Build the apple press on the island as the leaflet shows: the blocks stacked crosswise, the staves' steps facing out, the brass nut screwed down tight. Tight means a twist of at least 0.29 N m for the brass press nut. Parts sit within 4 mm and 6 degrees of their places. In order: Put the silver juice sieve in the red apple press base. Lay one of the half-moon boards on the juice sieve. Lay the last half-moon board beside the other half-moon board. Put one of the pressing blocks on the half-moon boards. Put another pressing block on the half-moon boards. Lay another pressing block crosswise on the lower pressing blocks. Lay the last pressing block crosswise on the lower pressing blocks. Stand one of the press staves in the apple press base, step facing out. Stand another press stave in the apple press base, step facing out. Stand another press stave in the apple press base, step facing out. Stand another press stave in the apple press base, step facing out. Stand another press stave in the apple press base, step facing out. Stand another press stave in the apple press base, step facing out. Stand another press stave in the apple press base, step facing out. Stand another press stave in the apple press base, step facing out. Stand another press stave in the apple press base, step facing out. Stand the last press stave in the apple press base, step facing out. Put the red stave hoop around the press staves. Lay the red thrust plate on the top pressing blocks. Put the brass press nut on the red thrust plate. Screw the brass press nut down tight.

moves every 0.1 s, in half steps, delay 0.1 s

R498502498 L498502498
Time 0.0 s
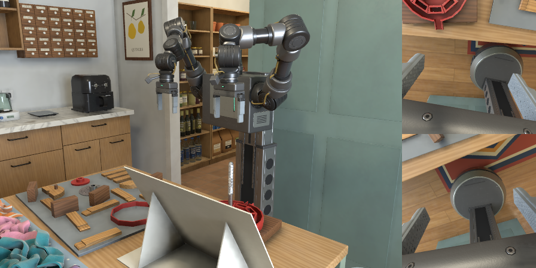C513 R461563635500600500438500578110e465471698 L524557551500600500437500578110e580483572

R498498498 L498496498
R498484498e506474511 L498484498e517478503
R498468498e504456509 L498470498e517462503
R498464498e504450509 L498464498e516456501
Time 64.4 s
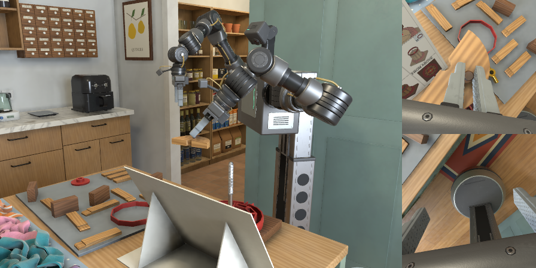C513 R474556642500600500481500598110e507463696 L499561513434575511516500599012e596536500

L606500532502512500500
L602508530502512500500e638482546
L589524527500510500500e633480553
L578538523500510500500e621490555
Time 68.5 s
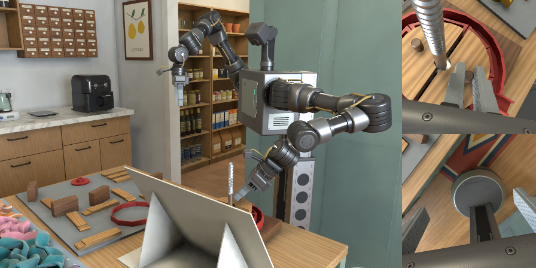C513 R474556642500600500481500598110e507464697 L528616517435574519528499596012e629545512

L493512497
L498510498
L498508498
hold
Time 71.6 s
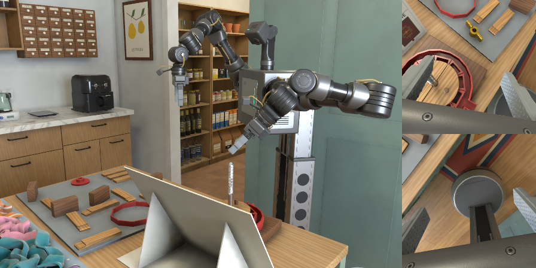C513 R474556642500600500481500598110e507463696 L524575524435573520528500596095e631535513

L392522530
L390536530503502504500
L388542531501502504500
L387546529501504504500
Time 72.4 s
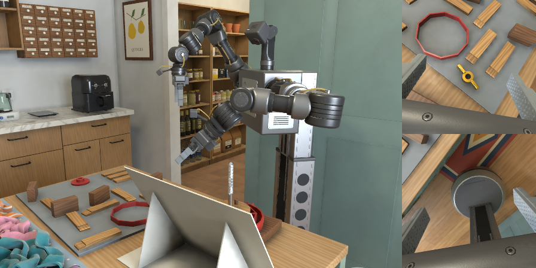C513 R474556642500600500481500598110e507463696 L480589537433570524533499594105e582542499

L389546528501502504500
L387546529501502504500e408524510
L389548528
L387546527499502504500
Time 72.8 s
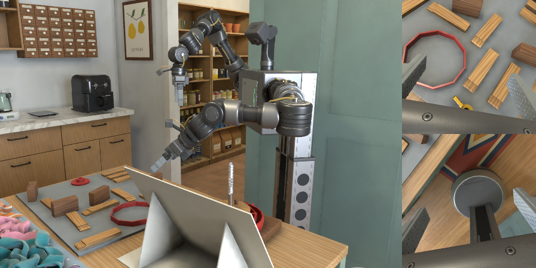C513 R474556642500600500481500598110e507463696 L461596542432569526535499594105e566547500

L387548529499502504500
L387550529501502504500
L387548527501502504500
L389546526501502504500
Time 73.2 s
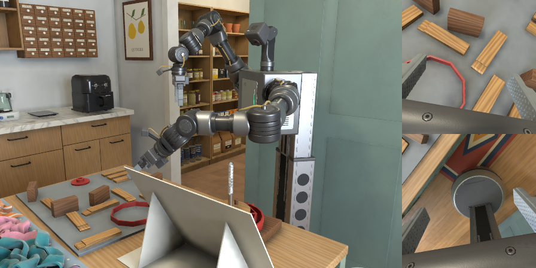C513 R474556642500600500481500598110e507464697 L439605548431567528537499593105e546553506

L389546526499502504500
L399544524499502504500
L408540521e437510549
L424534517500500502500e448508545
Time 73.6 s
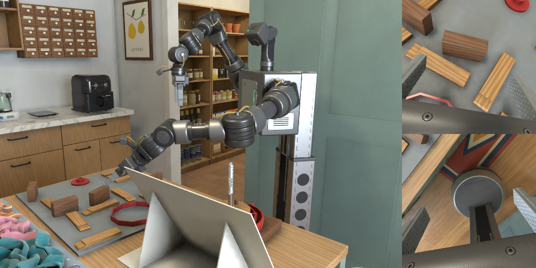C513 R474556642500600500481500598110e507464697 L419613554430565530539499592105e528559517

L439526512e462508536
L458522506498500502500e480506520
L472512502e491500508
L485506499
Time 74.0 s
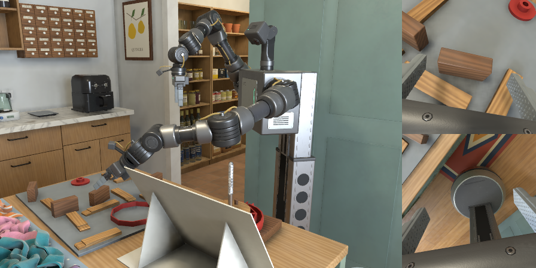C513 R474556642500600500481500598110e507463696 L409617556430565530539500592105e517561527

L493506497500500500500
hold
L496504499
hold
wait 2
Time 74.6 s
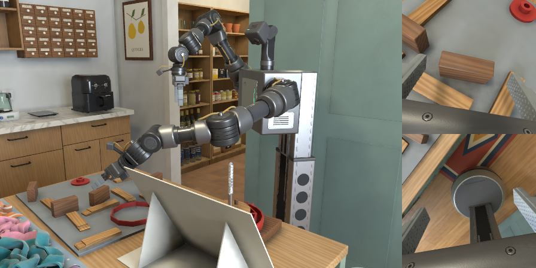C513 R474556642500600500481500598110e507463696 L408618556429564530539500592105e516561528

L496506499
L495506497
hold
L496504499
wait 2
L494508501
L492512502
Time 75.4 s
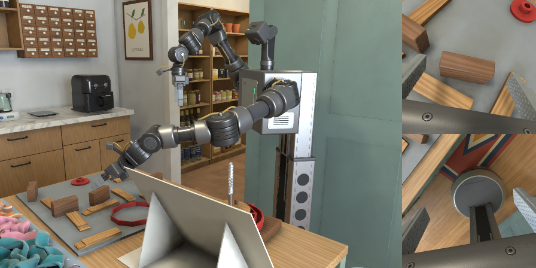C513 R474556642500600500481500598110e507463696 L408618556429564530539500592105e516561528

L488522502
L484528503
L481534506
L479536508
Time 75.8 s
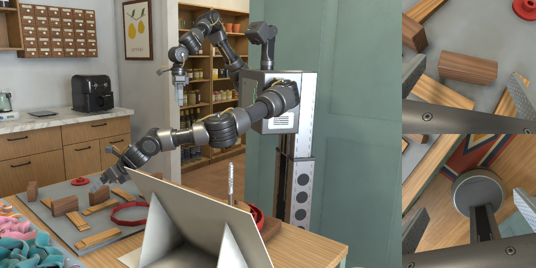C513 R474556642500600500481500598110e507463696 L406621557430564530539500592105e514563530

L481538508
L481536508
L482528504500500500500
L486520503
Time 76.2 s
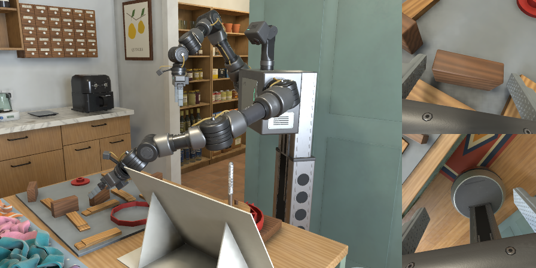C513 R474556642500600500481500598110e507463696 L403628559430564530539500592105e511566535

L490514500
L492510502
L494508499
hold
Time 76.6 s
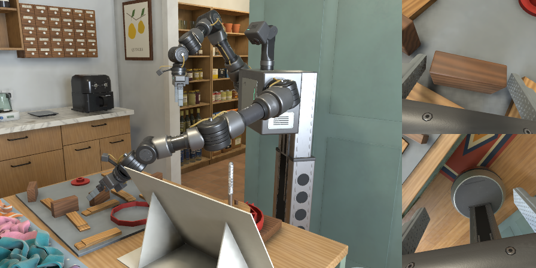C513 R474556642500600500481500598110e507463696 L402629559430564530539500592105e509568538

hold
L496504499500500500460
L496504499500500500460
L496504499500500500460
L496506499500500500460
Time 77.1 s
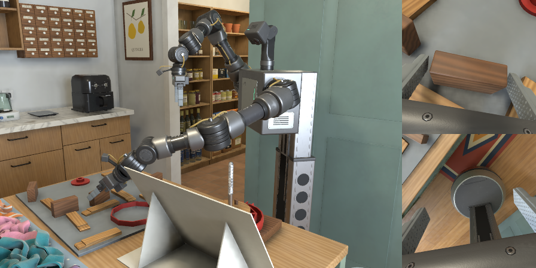C513 R474556642500600500481500598110e507463696 L402630559429564530539500592087e509568538

L496506499500500500490
L496506499500500500490
L496506499500500498490
hold
hold
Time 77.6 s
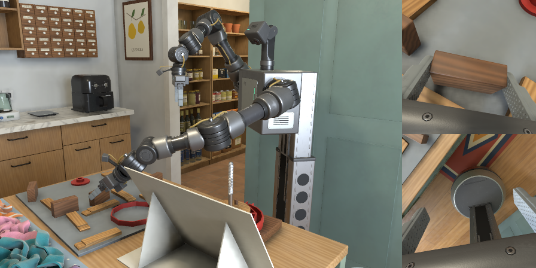C513 R474556642500600500481500598110e507463696 L402630559429564530539500592087e509568538

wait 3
L496502499
L496496499
L497484496
L499474494
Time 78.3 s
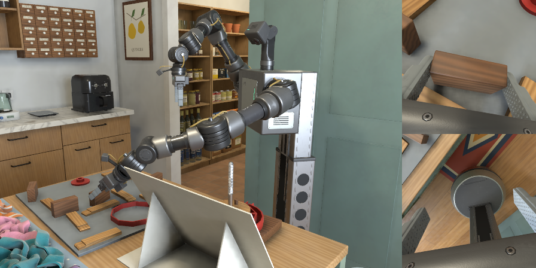C513 R474556642500600500481500598110e507463696 L402629559430565530539500592087e509567538

L504464487500502500500
L512458477498504500500
L523450461496504501500
L533446451494504499500
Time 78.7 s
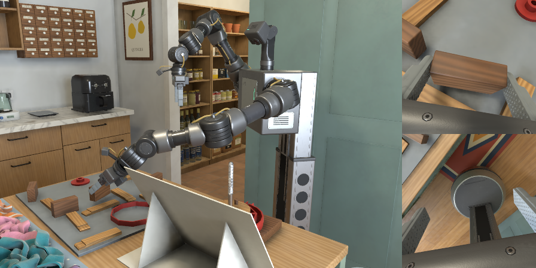C513 R474556642500600500481500598110e507463696 L404622556430565530540501592087e511563534

L544446436492506500500
L555448428489508498500e565452430
L564450422489508498500e575448428
L570450421491506498500
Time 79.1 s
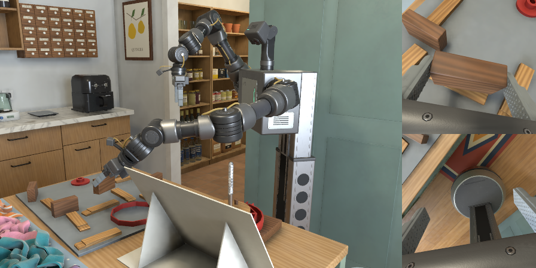C513 R474556642500600500481500598110e507463697 L412611545431567529543506590087e520556523

L574454424491506498500
L578454423493506495500
L580454429493508495500
L584454430493506497500
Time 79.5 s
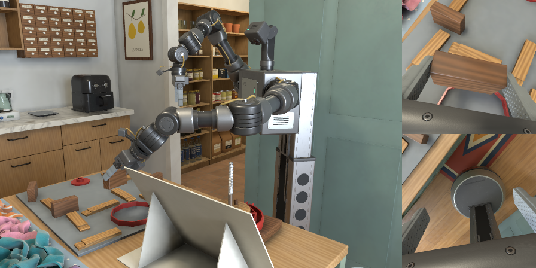C513 R474556642500600500481500598110e507463697 L427601530433569527547511588087e534548512

L587456434495506497500
L591456435497506496500
L592458441497506496500
L595458446497504496500
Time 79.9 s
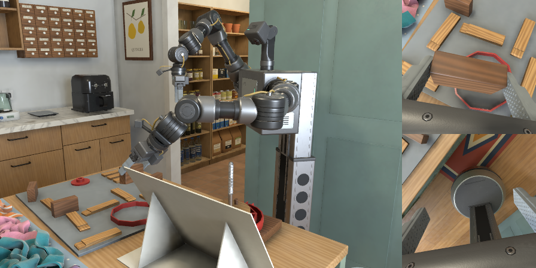C513 R474556642500600500481500598110e507463697 L445592517436572527550513585087e549542504

L598460452499504496500
L601462453501506496500
L602462459501506496500
L605464463503504495500
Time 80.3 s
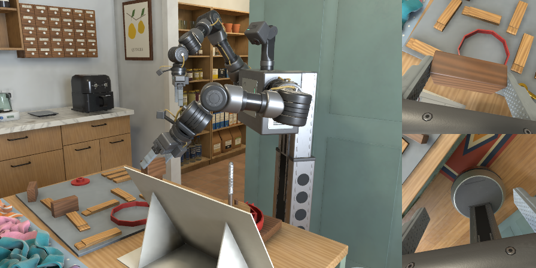C513 R474556642500600500481500598110e507463697 L465583507438573528553513584087e566539500

L606466468504504497500
L609466472506504499500
L610468480508506498500
L613470483508506500500
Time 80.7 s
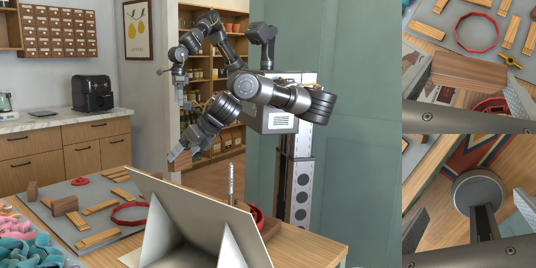C513 R474556642500600500481500598110e507463697 L489575500440573532556510583087e587538499

L614476489510504500500
L613484496511504502500e601514516
L606498501511504502500e602512520
L595516505511504502500e600504529
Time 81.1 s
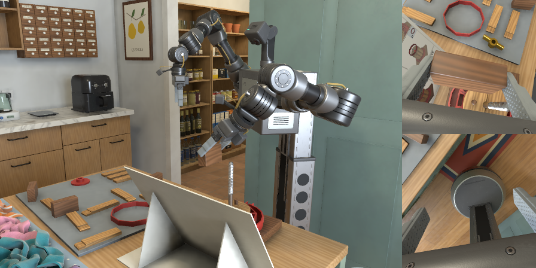C513 R474556642500600500481500598110e507463697 L512570498440571538558506581087e604539502

L581538506511504502500e598488533
L565556507511504504500e589484535
L550576506
L538594509505502503500
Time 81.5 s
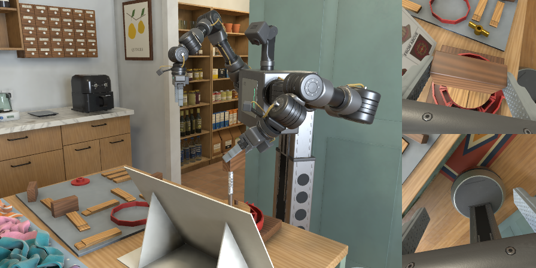C513 R474556642500600500481500598110e507463697 L527578500440566544560501580087e619537507

L520602508504500501500
L508602509
L500590508502500500500
L496576511
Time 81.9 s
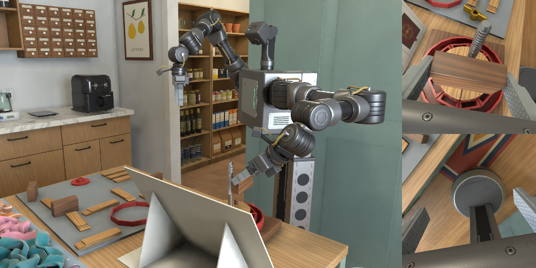C513 R474556642500600500481500598110e507463697 L531595501439565546560500580087e622539508

L492556512
L490540510
L489524508
L491516506
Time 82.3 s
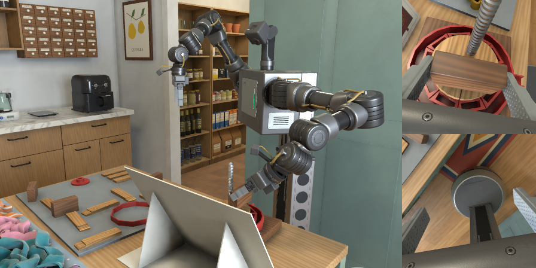C513 R474556642500600500481500598110e507463696 L530607503439565546560500580087e621541508

L493508504
hold
hold
hold
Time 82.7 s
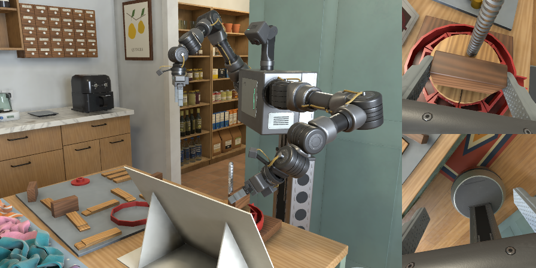C513 R474556642500600500481500598110e507463696 L529609504439565546560500580087e620542507

hold
hold
L500502500
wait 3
L496504501
L495504503
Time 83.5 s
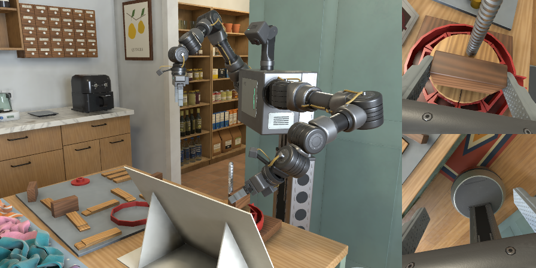C513 R474556642500600500481500598110e507463696 L530609504439565546560500580087e621542507

L493508504500500502500e513508505
L493510505e514508507
L493514505e512508508
L493514505
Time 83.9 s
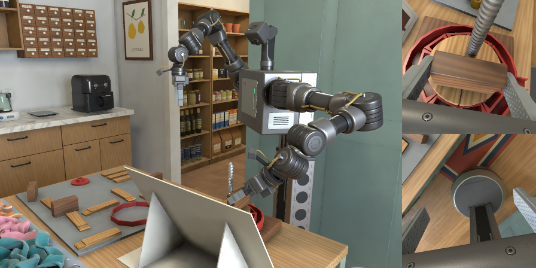C513 R474556642500600500481500598110e507463697 L529610505439564546560500580087e620543507

L493514504
L494512501
hold
L498506500
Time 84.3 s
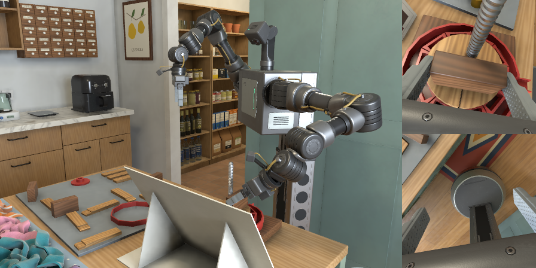C513 R474556642500600500481500598110e507463697 L528612505439564546560500580087e620543507

hold
hold
L498504500500500500513
hold
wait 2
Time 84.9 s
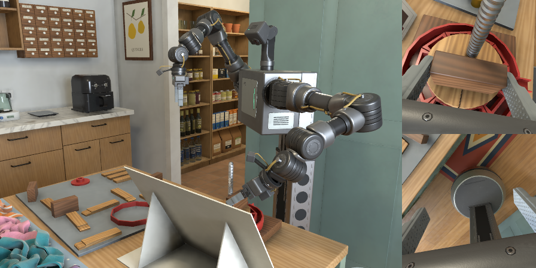C513 R474556642500600500481500598110e507463697 L528612505439564546560500580087e620544507

hold
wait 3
L498500498
L500498498
L502494498
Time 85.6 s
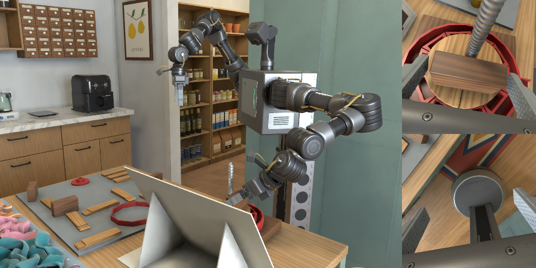C513 R474556642500600500481500598110e507463696 L528612505439564546560500580100e620544507

L503490495
L505482495
L505476495
L505466495
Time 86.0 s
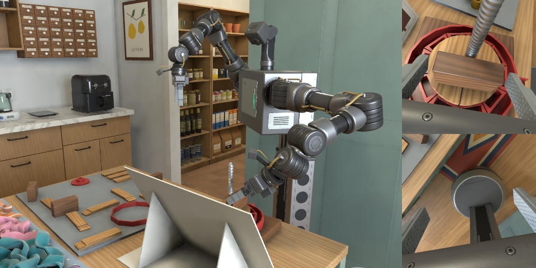C513 R474556642500600500481500598110e507463696 L529609504438564546560500580100e621543507

L507454495
L505442495
L503434495
L502430498
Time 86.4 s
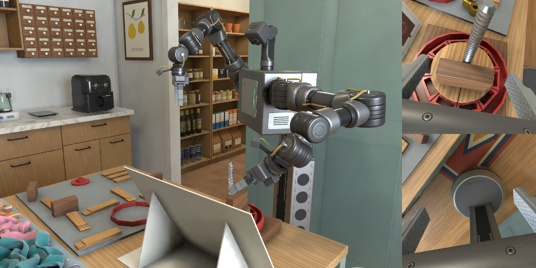C513 R474556642500600500481500598110e507463696 L531599503438564546560500580100e623541508

L500432498
L498440498e513494505
L496450501e509498506
L496466501
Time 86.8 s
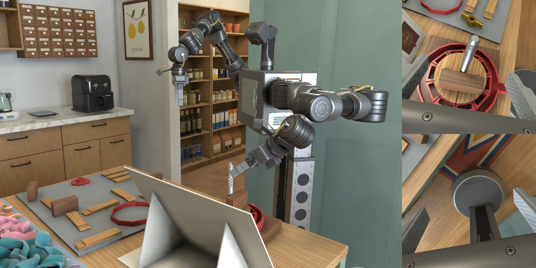C513 R474556642500600500481500598110e507463696 L531585503438564546560500580100e624539509

L496480501
hold
hold
L498502498
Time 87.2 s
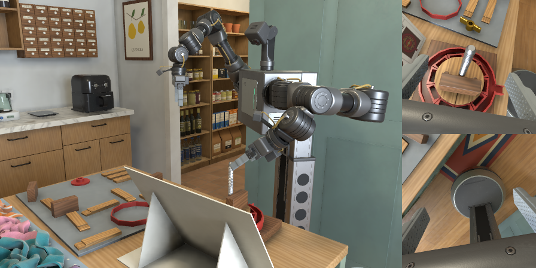C513 R474556642500600500481500598110e507463697 L531581503439564546560500580100e624538509

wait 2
B501500497
B505500489
B510500478
L490504502 B514500469
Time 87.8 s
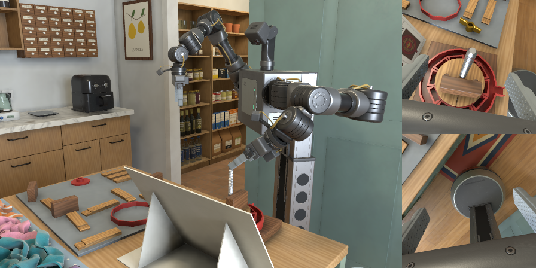C513 R473555645499600500484500599110e507463699 L526581504440564548562500578100e615538507

R488506502 L488504502 B518500461
R493504504 B523499452
B526499444
L495502503 B529499438
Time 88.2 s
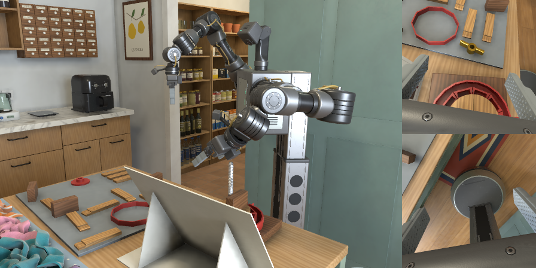C513 R464556658500600500496500600110e505463707 L500581512446564555571500570100e592538504

B531499434
L496502503 B533498427
B533498424
R496504503 B532498425
